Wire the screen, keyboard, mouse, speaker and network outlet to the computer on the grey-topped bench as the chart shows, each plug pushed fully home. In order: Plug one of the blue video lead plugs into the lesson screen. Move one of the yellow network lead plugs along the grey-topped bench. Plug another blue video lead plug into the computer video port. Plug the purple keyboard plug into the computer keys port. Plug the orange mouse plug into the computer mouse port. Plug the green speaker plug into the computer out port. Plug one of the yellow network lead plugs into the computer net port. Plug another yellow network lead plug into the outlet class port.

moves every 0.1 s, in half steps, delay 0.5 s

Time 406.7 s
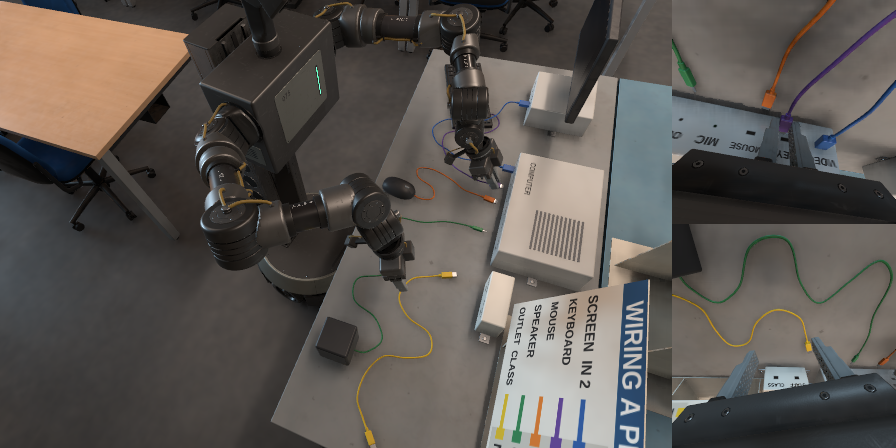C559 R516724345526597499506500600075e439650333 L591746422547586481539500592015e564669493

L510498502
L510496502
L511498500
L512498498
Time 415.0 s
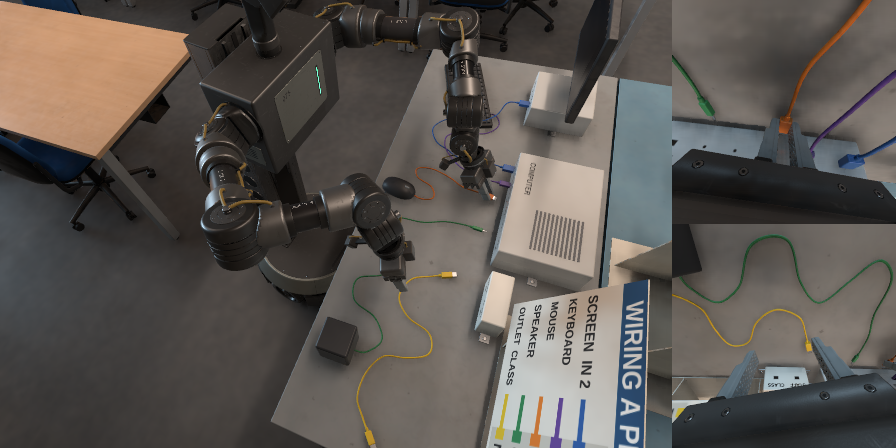C559 R516724345526597499506500600075e439650333 L585750416541587472555500583015e564670492

L496494485500466500500
L502500486501462498500
L505504489501464498500
L507502490500468500500e479516452
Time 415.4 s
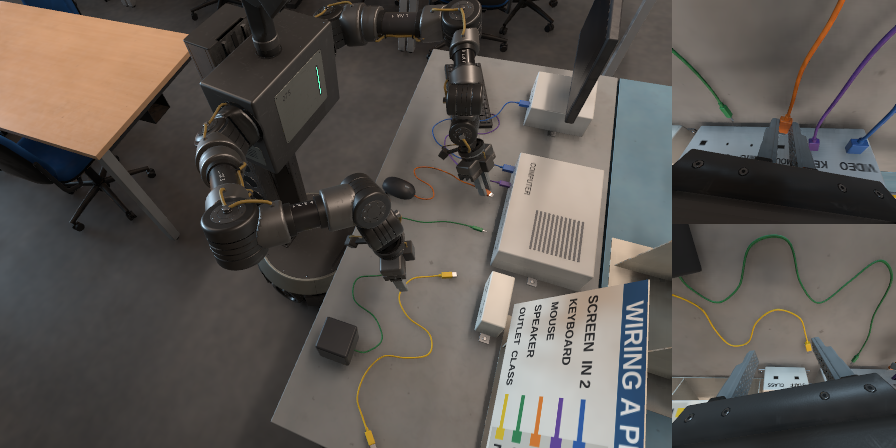C559 R516724345525597499506500600075e439650333 L582746416537587467566500575015e565667496

L508504486500480500500
L512504483
L517504486
L517502490
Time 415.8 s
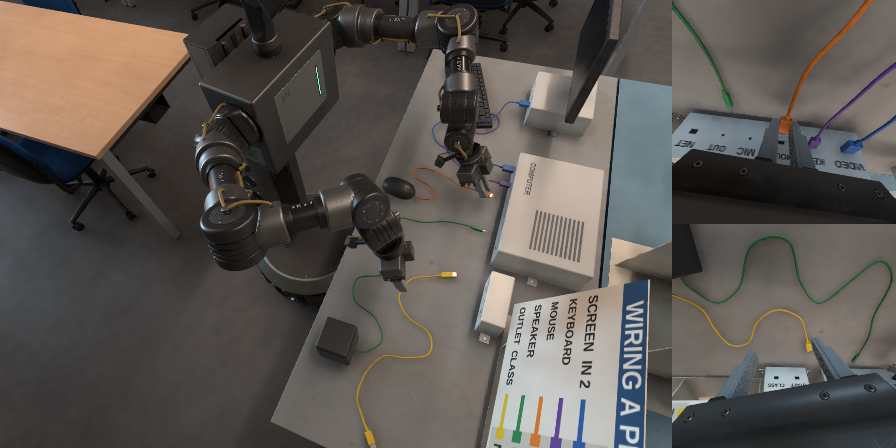C559 R516724345526597499506500600075e439650333 L582745413544587477546500589015e561667486

hold
hold
L500500500
hold
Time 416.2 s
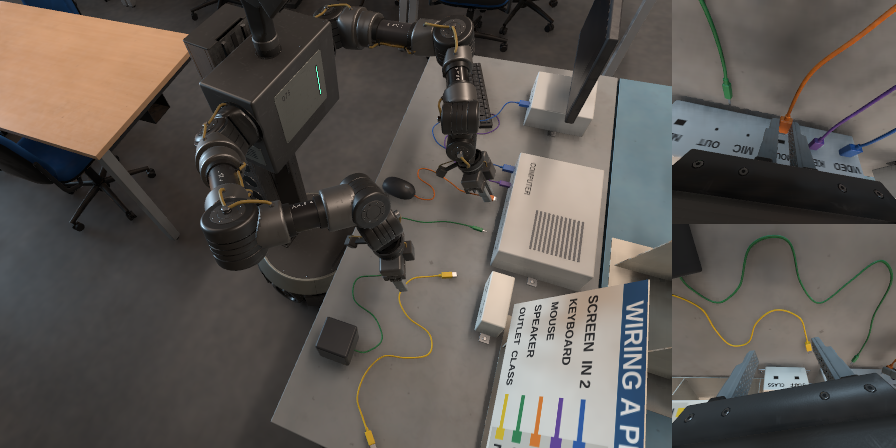C559 R516724345526597499506500600075e439650333 L585746410546587482538500593015e558669480

hold
hold
L502498501
L506496502
L510496502
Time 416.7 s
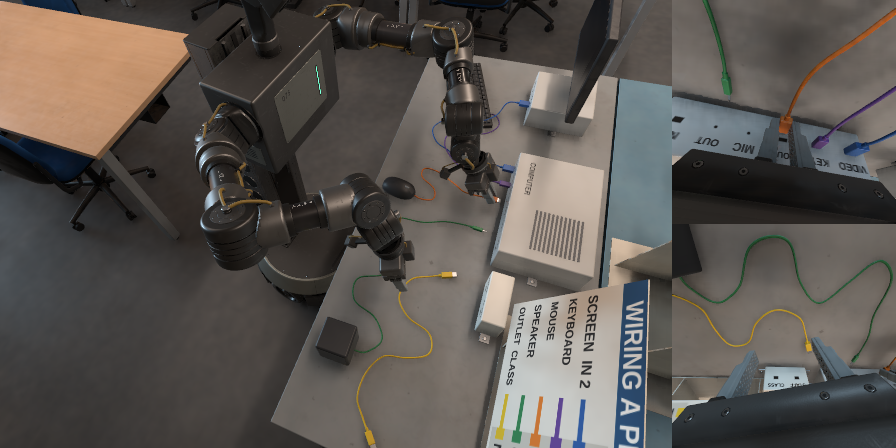C559 R516724345526597499506500600075e439650333 L586746409546587481538500593015e558670480

L511496500
L511498500
L511498500
L511498500
L512498498
L510498496499500502500
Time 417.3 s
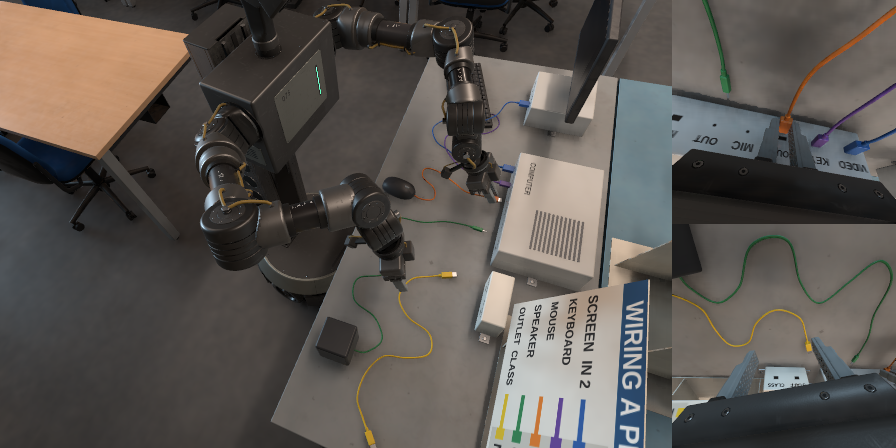C559 R516724345526597499506500600075e439650333 L587746410546587481538500593015e558670480

L510500496
L510498496
L513498495
L518498494
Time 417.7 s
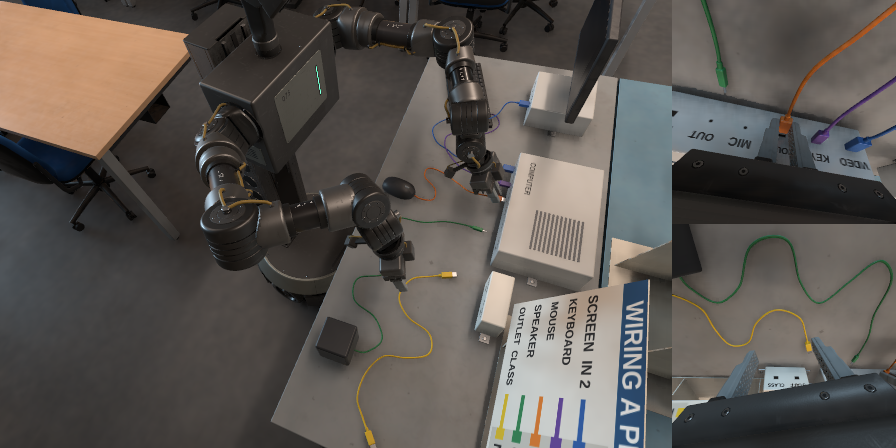C559 R516724345526597499506500600075e439650333 L590745409546587481538500593015e558670481

L518498493
L521498492
L521498492
L521498492
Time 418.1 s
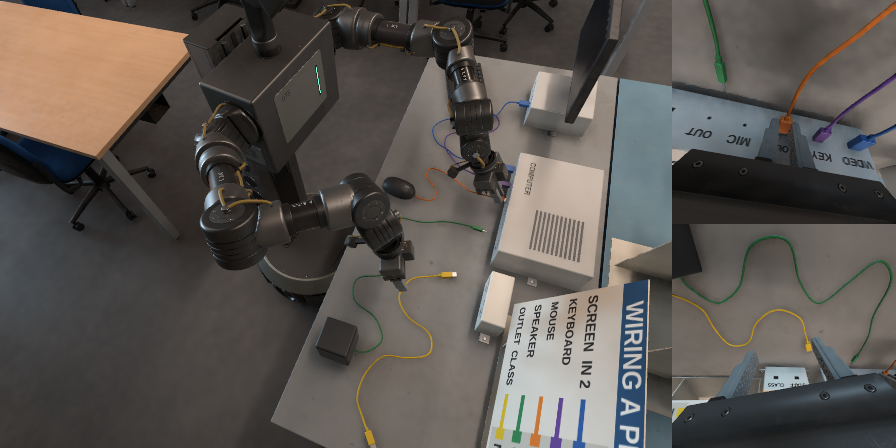C559 R516723345526597499506500600075e439650333 L591746409544588482538500592015e558670480

L526498489
L503504499500500500500
hold
hold
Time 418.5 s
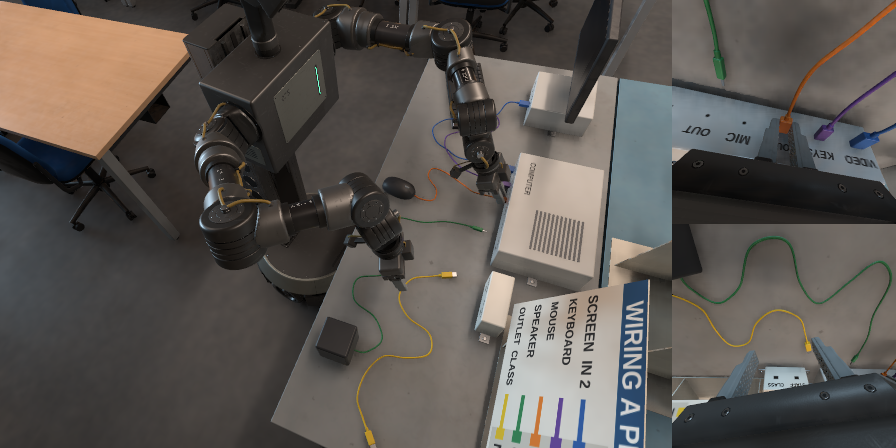C559 R516723345526597499506500600075e439650333 L592746408544588482538500592015e557670479

hold
hold
hold
L500504500
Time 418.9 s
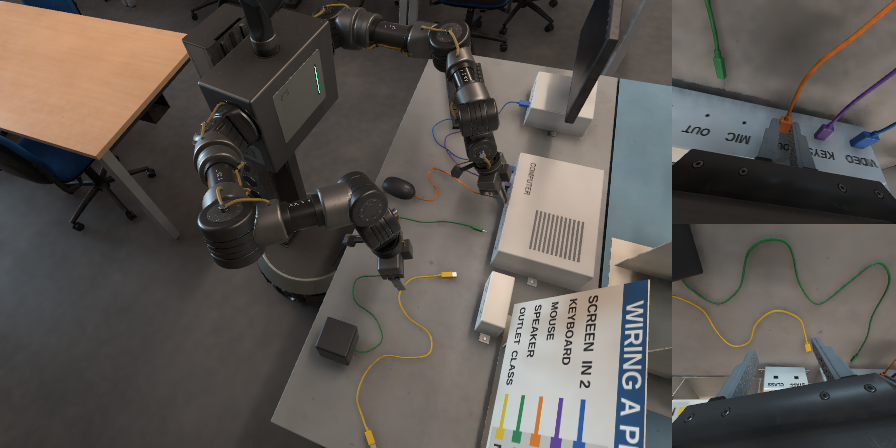C559 R516723345526597499506500600075e439650333 L592745408543589483538500592015e558670479

L497504501
hold
hold
hold
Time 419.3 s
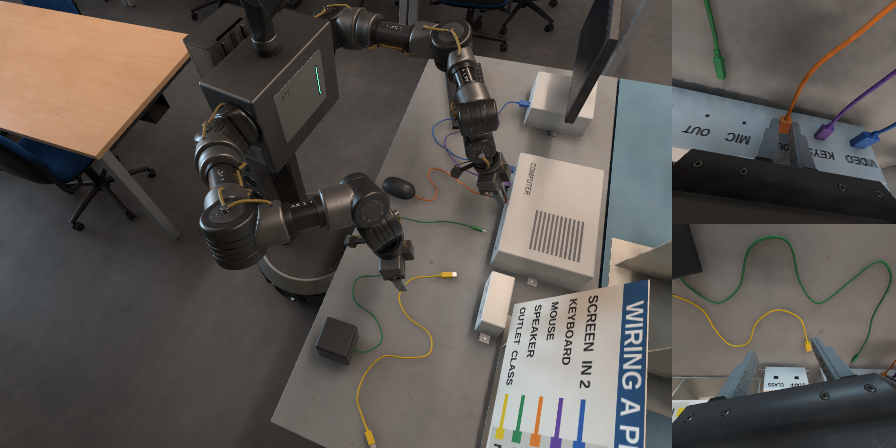C559 R516723345526597499506500600075e440650333 L592745408543588482538500592015e558671479

L496502500501500503519
hold
hold
L499502502500500500500
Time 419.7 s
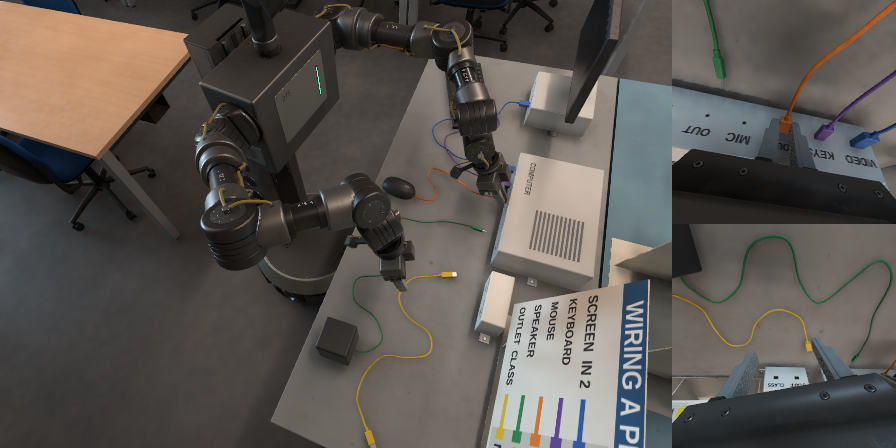C559 R516724345526597499506500600075e439650333 L592746408544588482538500592015e558670479

hold
hold
hold
hold
R513504516501502498500 L489480506
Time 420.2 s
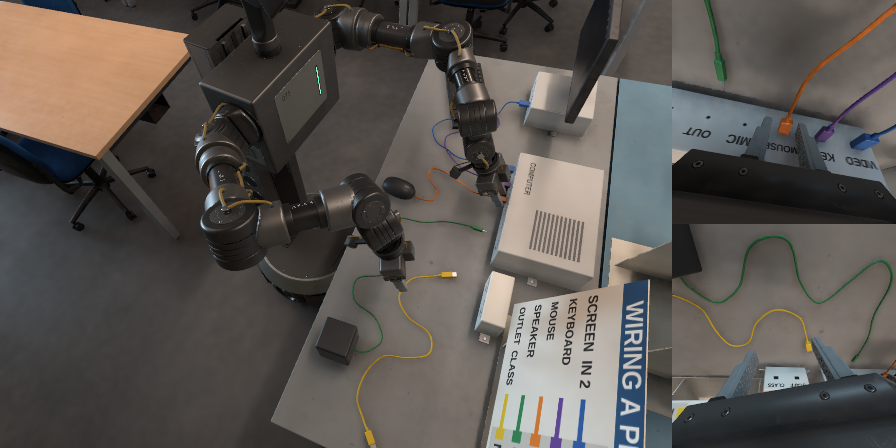C559 R516724345526597499506500600075e439650333 L592746408543588482538500592034e558671479

R530508537499504497500 L482462512500502500500
R550514561498508495500 L477454523500512500500
R566518576499512491487 L481460533501524503500
R572520585498516488500e574508536 L485466541502532505500
R574520586499520487471e578506542 L488472543502536505506e526474572
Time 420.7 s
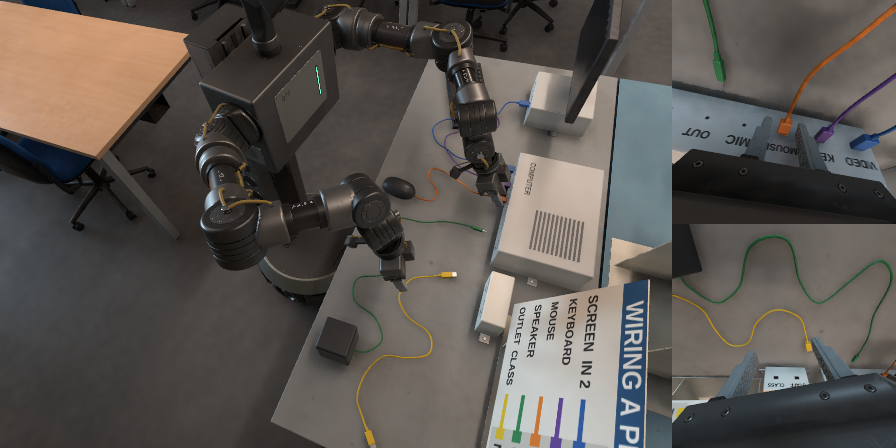C559 R516724345526597499506500600075e440650334 L592746409543588482538500592034e558670480

R575520584498522484500e579508549 L488476543504538506500
R575522584496522483476e584512558 L489476545506538507518
R573522583496522483500e584514564 L491480553508538508500
R576522582496522485500 L493480562509536510520
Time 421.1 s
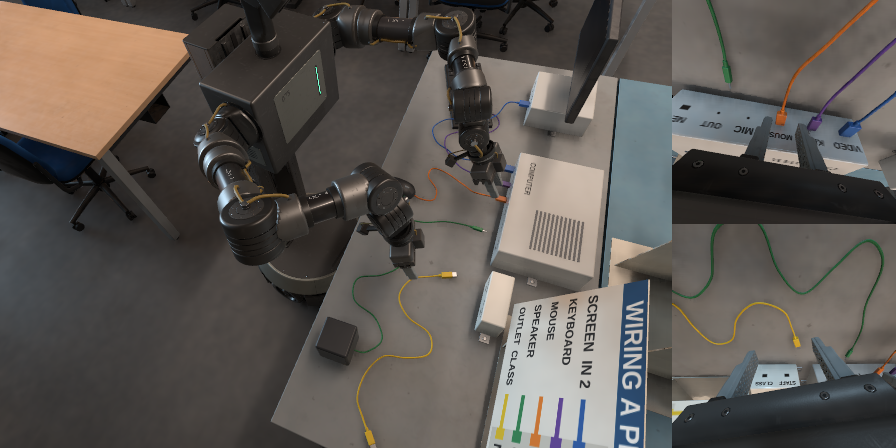C559 R527727357530595496513500599075e453651339 L587737414540589478548500588034e562664490

R577524580495520487500 L493476577511532511500e508470573
R575528578495516487500 L493472593512524512509e502458577
R565530562496512490500 L494472602513506510500e495448574
R553532544498508495500 L494474600513490510500e490448565
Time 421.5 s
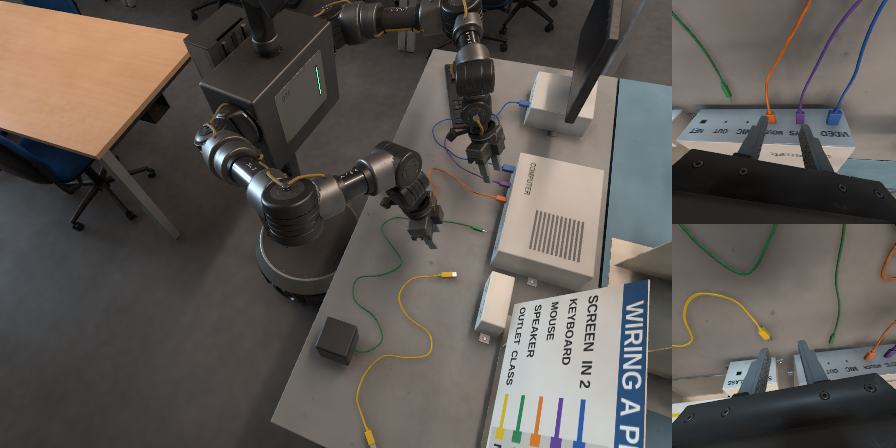C559 R543731374538592489528500596031e470653351 L585732423530591472569499572052e567660504

R537528520499504497500 L496480576510482507500e488456549
R524522504 L500486552505482504500e488464534
R515518496 L500494526504488502500
R511516494
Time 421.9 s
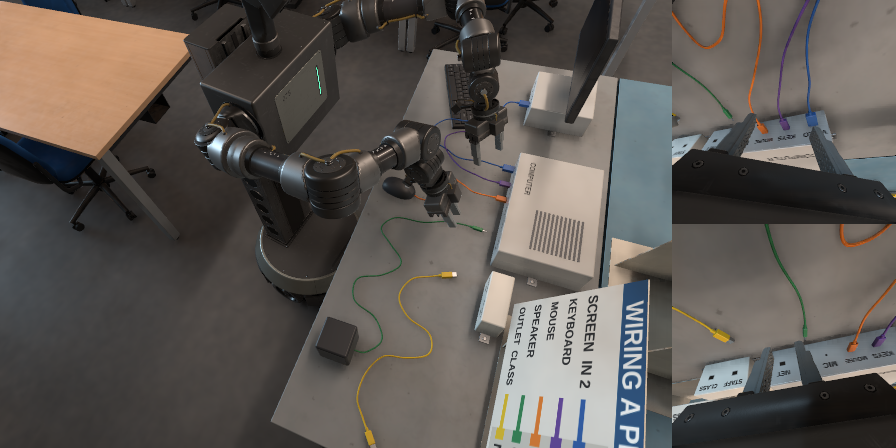C559 R558737391544587481541500591031e486658367 L584727439518595473582500557075e567653519

R506510496
hold
hold
hold
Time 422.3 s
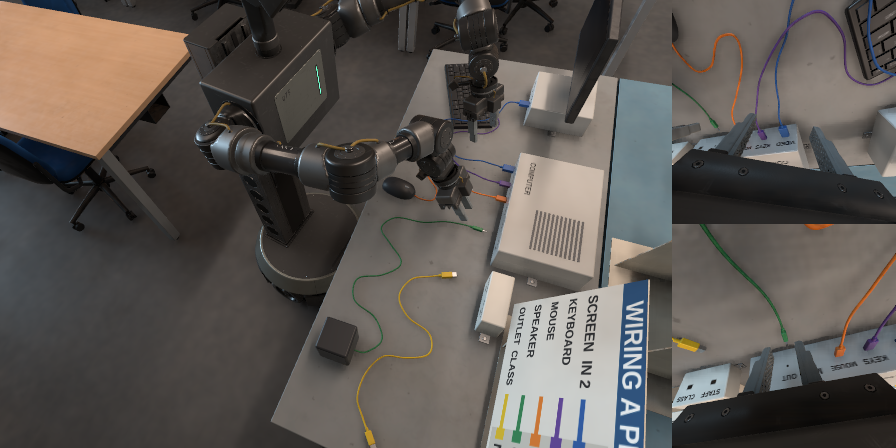C559 R566742395545587479543500590031e491662373 L584724454517596480576500565075e565645527

hold
hold
R506510496500500500496
R514522493500500500493
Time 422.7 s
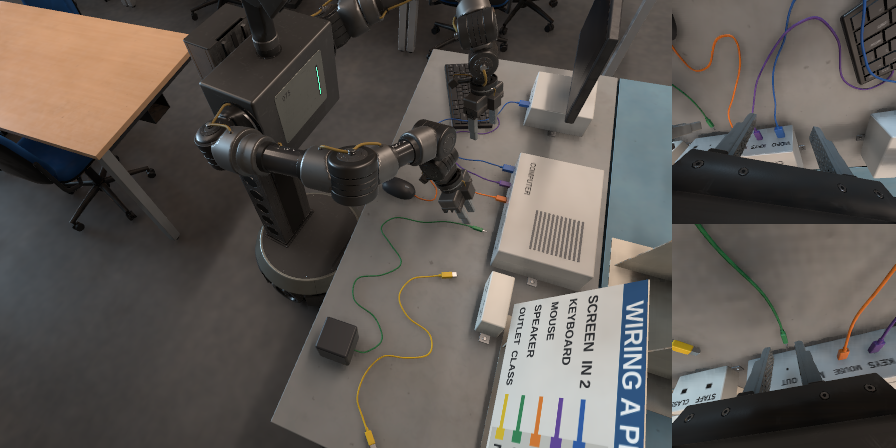C559 R567744394545587479543500590031e491664373 L583724454517597481575500566075e565645527

R522536490
R525540487500502500500
R523536488
R519526491
R513518495
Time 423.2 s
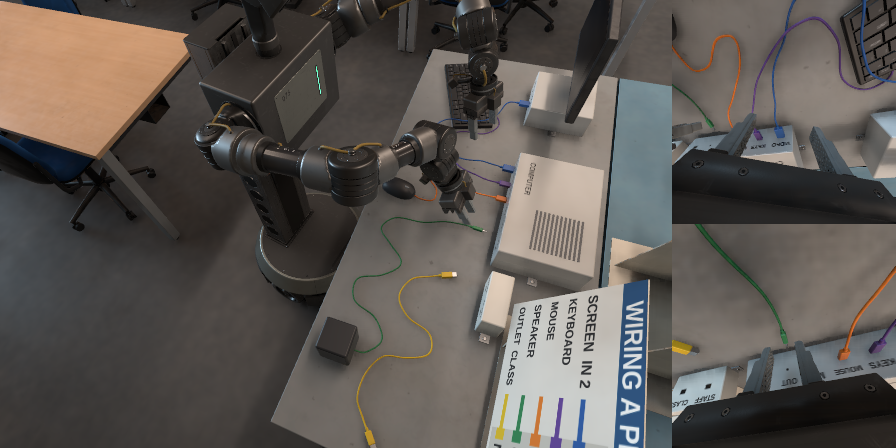C559 R568746393545587479543500590027e492665373 L583724454517597481575500566075e565645527

R508514497
R503508497
hold
hold
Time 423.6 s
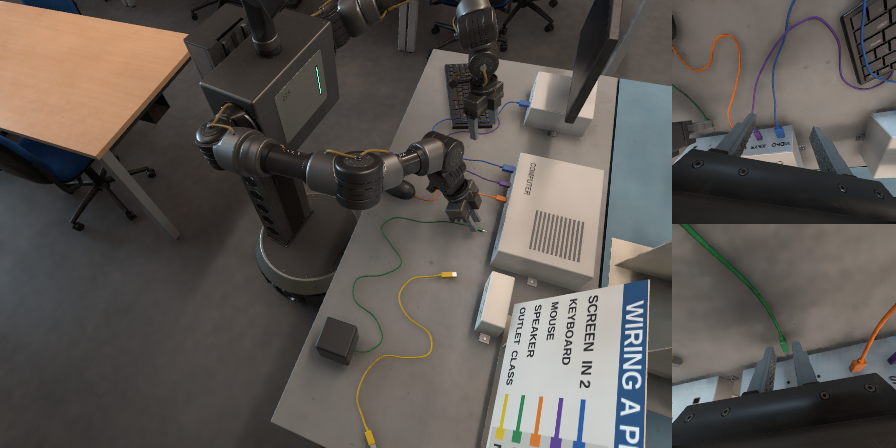C559 R573753391545587478544500590024e494671375 L584724454517597481575500566075e565645527

R500500500500500500476
hold
hold
hold
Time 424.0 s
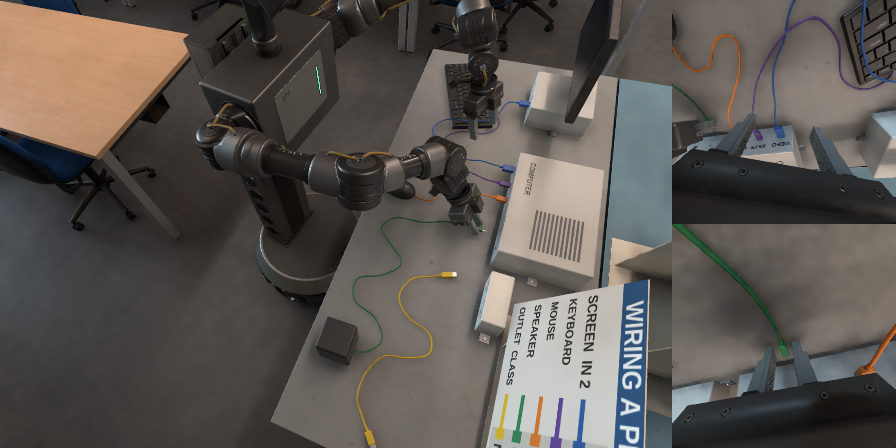C559 R574755390545587478544500590024e494673376 L583724454517597481575500566075e565645527

hold
hold
R500482500
R498466499500498500500e496472498
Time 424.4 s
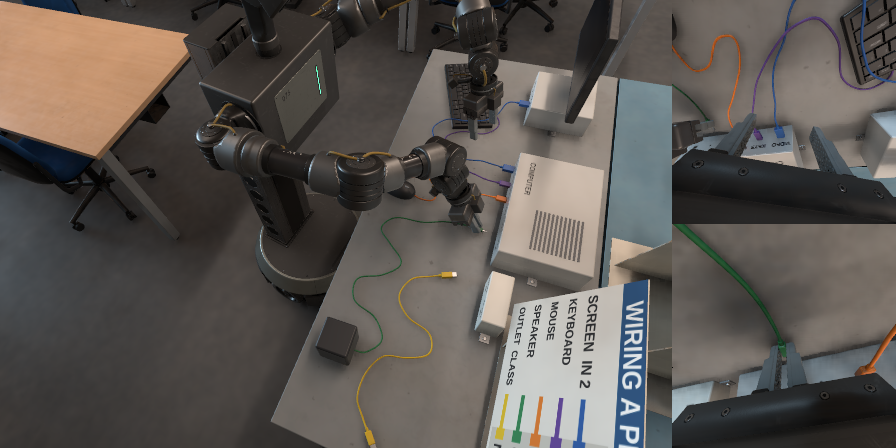C559 R574755390545587478544500590008e494673376 L583724454517597481575500566075e565645527

R497456497500492500500e491466490
R498458495500488500500e487470484
R503470493e491480490
R510484491500496500500
R517496492
R516500494
